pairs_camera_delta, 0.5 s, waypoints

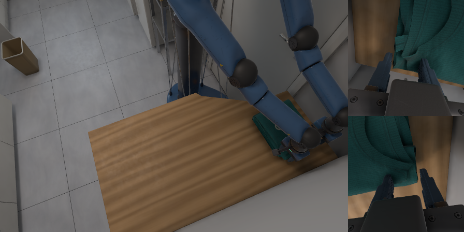R 499 165 919, 16 40 90, 44 79 -43, 48. L 640 96 947, 12 42 90, -44 -79 43, 48. Base. Camera 987, -4 -43 -90

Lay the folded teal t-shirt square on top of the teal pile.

R: position x=+2 y=+3 z=-1 rotation rx=-0.8 ry=+0.2 rz=+0.0 | L: position x=+2 y=+3 z=-1 rotation rx=-0.6 ry=+0.3 rz=-0.1 | base forward=+0 left=+0 turn_left=+0.0
